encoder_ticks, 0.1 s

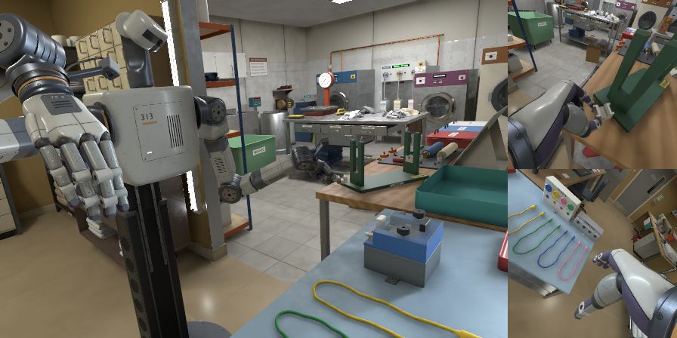R joints 89 72 -63 114 -104 86 -140, 518 -340 325, 0 0 -100, 100 0 0, 96, tips 15 -12 123, 21 106 124, 4 106 125, -13 107 122, -28 104 102. L joints -8 15 32 117 -30 -86 113, 354 619 56, 54 47 -70, 66 -75 -1, 11, tips 14 -27 124, 17 -62 125, 6 -44 66, -9 -41 58, -21 -40 53. Torso joints 731. Base. Camera 935 -474 444, -67 70 -26, 74 67 -8
3059,2872,1330,3349,865,3022,453,96,15,-12,123,21,106,124,4,106,125,-13,107,122,-28,104,102,1957,2213,2417,3377,1702,1070,3337,11,14,-27,124,17,-62,125,6,-44,66,-9,-41,58,-21,-40,53,731,0,0,2048

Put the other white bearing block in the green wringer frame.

3059,2872,1330,3349,865,3021,453,96,15,-12,123,21,106,124,4,106,125,-13,107,122,-28,104,102,1957,2213,2417,3377,1702,1069,3337,0,18,-49,117,19,-42,117,6,-44,64,-9,-41,57,-21,-41,51,731,0,0,2048
